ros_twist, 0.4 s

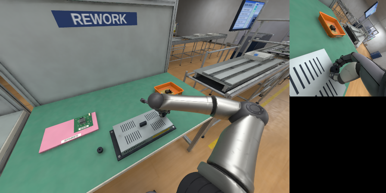R 405 -312 864, 0 0 -100, 26 -96 0, 18, tips 13 24 104, 20 54 105, 5 55 105, -9 35 47. Base. Camera 126 -41 1307, 68 -36 -63, -47 -88 0

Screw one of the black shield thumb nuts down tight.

twist: {linear: {x: 0.001, y: -0.002, z: 0.000}, angular: {x: 0.01, y: -0.01, z: -0.17}}
gripper: {position: 0.023}
thumb: {thumb_x: -0.006, thumb_y: -0.050, thumb_z: 0.014}
index: {index_x: 0.003, index_y: 0.025, index_z: 0.005}
middle: {middle_x: 0.001, middle_y: 0.026, middle_z: 0.008}
ring: {ring_x: 0.000, ring_y: 0.000, ring_z: 0.000}
cmd_vel: {linear: {x: 0.000, y: 0.000}, angular: {z: 0.000}}
